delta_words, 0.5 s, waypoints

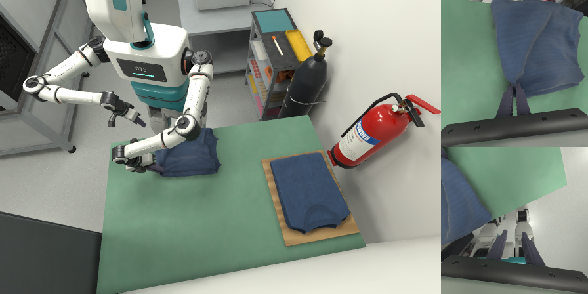R -452 937 648, 11 97 22, -90 0 43, 40. L -328 1003 403, 36 93 11, 92 -37 15, 9. Base. Camera 1823, -2 88 47, 100 2 0

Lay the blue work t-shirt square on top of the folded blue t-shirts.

R right 14 down 1 near 12 tipnear 4 ccw 6 tipright 1 open 5 L right 1 up 8 near 2 tipaway 0 close 4
